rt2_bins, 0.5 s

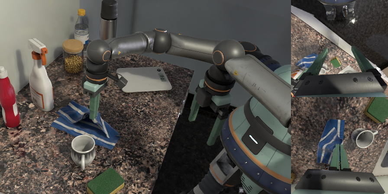R 557 -290 1016, 7 7 -100, 74 67 9, 2. L 347 -27 1148, 0 0 -100, 0 100 0, 80. Camera 777 367 1684, -40 -66 -64, -90 42 13

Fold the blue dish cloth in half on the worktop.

0 101 156 103 130 126 128 246 128 128 128 128 128 128 0
